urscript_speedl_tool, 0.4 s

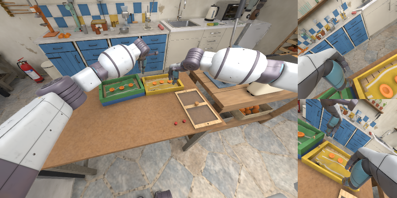R 175 475 581, -1 100 1, -23 -1 97, 30, tips 21 33 153, 30 84 154, 6 83 155. L -54 479 720, 0 100 0, 23 0 -97, 30, tips 21 -32 153, 30 -83 154, 6 -84 155. Base. Head -12 50. Camera 601, 0 77 64, 100 0 0

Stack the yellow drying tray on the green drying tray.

speedl(in_tool([-0.091, 0.000, 0.059, 0.00, 0.00, 0.04]), a=5) # right
rq_move(190) # right
set_thumb([0.000, 0.000, 0.000]) # right
set_index([0.000, 0.000, 0.000]) # right
set_middle([0.000, 0.000, 0.000]) # right
speedl(in_tool([0.097, -0.006, 0.059, 0.00, 0.00, 0.03]), a=5) # left
rq_move(189) # left
set_thumb([0.000, 0.000, 0.000]) # left
set_index([0.000, 0.000, 0.000]) # left
set_middle([0.000, 0.000, 0.000]) # left
set_base([0.000, 0.000, 0.000])
set_head([0.00, 0.00])
